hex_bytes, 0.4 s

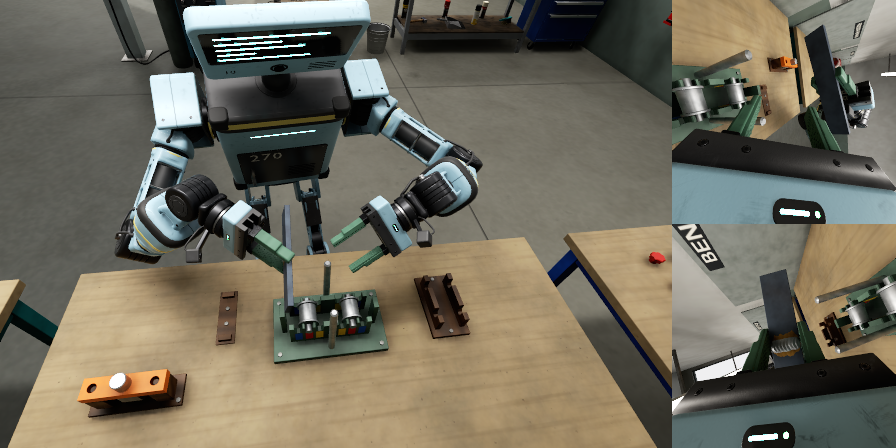R -72 502 337, 84 27 -47, -23 96 13, 38. L 43 539 383, -81 41 -42, -55 -78 30, 62. Base. Camera 797, 3 76 65, 100 -4 0

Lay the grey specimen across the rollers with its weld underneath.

77F7A7930A82784A54FFF8259357F58079A94E8708800800800
